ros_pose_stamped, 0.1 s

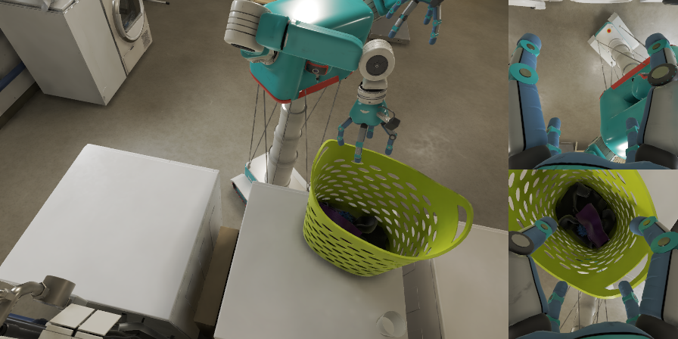R 530 -281 1320, 34 -3 -94, -84 -45 -29, 100, tips 0 -57 124, 56 0 123, 0 57 124, -57 0 123. L 356 -2 1470, 1 0 -100, 0 -100 0, 126, tips 0 73 123, 73 0 123, 0 -73 123, -73 0 123. Camera 755 -804 1877, -45 36 -82, 55 83 6
right_pose: {position: {x: 0.5304, y: -0.2815, z: 1.3204}, orientation: {x: -0.838, y: 0.517, z: -0.154, w: 0.080}}
right_gripper: {position: 0.0997}
right_thumb: {thumb_x: 0.0000, thumb_y: -0.0566, thumb_z: 0.1235}
right_index: {index_x: 0.0564, index_y: 0.0000, index_z: 0.1234}
right_middle: {middle_x: 0.0000, middle_y: 0.0565, middle_z: 0.1235}
right_ring: {ring_x: -0.0565, ring_y: 0.0000, ring_z: 0.1231}
left_pose: {position: {x: 0.3557, y: -0.0017, z: 1.4705}, orientation: {x: 1.000, y: 0.000, z: 0.006, w: 0.002}}
left_gripper: {position: 0.1261}
left_thumb: {thumb_x: 0.0000, thumb_y: 0.0727, thumb_z: 0.1231}
left_index: {index_x: 0.0728, index_y: 0.0000, index_z: 0.1231}
left_middle: {middle_x: 0.0000, middle_y: -0.0728, middle_z: 0.1231}
left_ring: {ring_x: -0.0728, ring_y: 0.0000, ring_z: 0.1231}

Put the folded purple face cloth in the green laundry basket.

finished: true
